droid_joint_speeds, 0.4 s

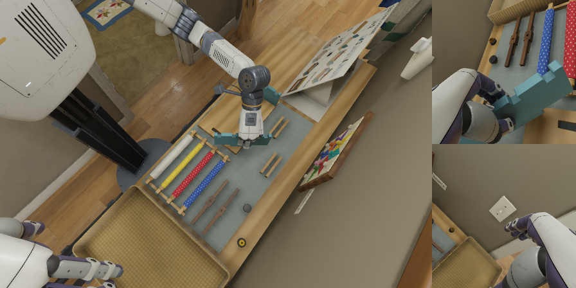R joints 102 63 -67 129 -98 97 -117, 445 -231 520, 0 0 -100, 100 0 0, 96, tips 15 -12 123, 21 106 124, 4 106 125, -13 107 122, -28 104 102. L joints 25 32 -31 88 65 -68 -45, 537 172 106, 0 0 -100, -41 91 0, 7, tips 15 -35 124, 24 -58 125, 6 -58 125, -10 -42 56, -22 -41 51. Torso joints 905. Base. Camera 593 -128 802, -18 32 -93, 90 44 -2

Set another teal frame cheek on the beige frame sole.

[0.00, 0.00, 0.00, 0.00, 0.00, 0.00, 0.00, 0.00, 0.000, 0.000, 0.000, 0.000, 0.000, 0.000, 0.000, 0.000, 0.000, 0.000, 0.000, 0.000, 0.000, 0.000, 0.000, -0.01, 0.18, -0.14, 0.14, 0.47, -0.44, -0.90, 1.00, 0.000, 0.000, 0.000, 0.000, 0.000, 0.000, 0.000, 0.000, 0.000, 0.000, 0.000, 0.000, 0.000, 0.000, 0.000, 0.000, 0.000, 0.000, 0.000]
